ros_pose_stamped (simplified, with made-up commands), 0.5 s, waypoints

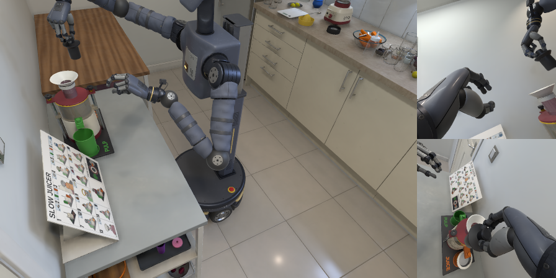R 580 -198 1219, -1 0 -100, 61 79 0, 20, tips 15 28 124, 24 63 125, 6 63 125, -10 43 56, -22 42 51. L 482 78 1123, 87 -41 -27, -28 3 -96, 24, tips 15 -27 124, 23 -67 125, 6 -66 125, -10 -40 66, -21 -39 60. Base. Camera 560 1033 1718, -34 -63 -69, -90 44 4
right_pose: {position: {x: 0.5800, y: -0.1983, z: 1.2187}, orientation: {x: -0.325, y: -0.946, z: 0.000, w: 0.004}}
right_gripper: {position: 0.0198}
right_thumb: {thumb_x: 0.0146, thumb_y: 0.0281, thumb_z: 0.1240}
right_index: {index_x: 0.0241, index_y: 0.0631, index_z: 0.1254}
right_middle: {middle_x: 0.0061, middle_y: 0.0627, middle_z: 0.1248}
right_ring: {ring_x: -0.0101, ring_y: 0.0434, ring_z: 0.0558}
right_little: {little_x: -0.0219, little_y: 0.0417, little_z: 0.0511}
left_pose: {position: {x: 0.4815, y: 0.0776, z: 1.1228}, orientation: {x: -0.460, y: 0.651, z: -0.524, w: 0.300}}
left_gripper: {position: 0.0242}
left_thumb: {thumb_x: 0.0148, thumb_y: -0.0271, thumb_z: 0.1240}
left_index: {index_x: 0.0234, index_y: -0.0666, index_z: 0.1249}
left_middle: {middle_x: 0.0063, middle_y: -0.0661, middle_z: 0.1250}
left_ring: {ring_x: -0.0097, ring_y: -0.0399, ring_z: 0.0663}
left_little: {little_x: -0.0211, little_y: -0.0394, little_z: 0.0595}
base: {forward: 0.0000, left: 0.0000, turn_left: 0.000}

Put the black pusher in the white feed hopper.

right_pose: {position: {x: 0.6488, y: -0.1426, z: 1.1764}, orientation: {x: -0.376, y: -0.927, z: -0.002, w: 0.000}}
right_gripper: {position: 0.0050}
right_thumb: {thumb_x: 0.0175, thumb_y: 0.0492, thumb_z: 0.1171}
right_index: {index_x: 0.0220, index_y: 0.0516, index_z: 0.1215}
right_middle: {middle_x: 0.0058, middle_y: 0.0546, middle_z: 0.1217}
right_ring: {ring_x: -0.0104, ring_y: 0.0428, ring_z: 0.0560}
right_little: {little_x: -0.0213, little_y: 0.0410, little_z: 0.0513}
left_pose: {position: {x: 0.4818, y: 0.0772, z: 1.1227}, orientation: {x: -0.459, y: 0.651, z: -0.524, w: 0.300}}
left_thumb: {thumb_x: 0.0147, thumb_y: -0.0272, thumb_z: 0.1240}
left_middle: {middle_x: 0.0071, middle_y: -0.0662, middle_z: 0.1252}
left_ring: {ring_x: -0.0098, ring_y: -0.0398, ring_z: 0.0663}
left_little: {little_x: -0.0208, little_y: -0.0394, little_z: 0.0596}
base: {forward: 0.0001, left: 0.0000, turn_left: 0.000}
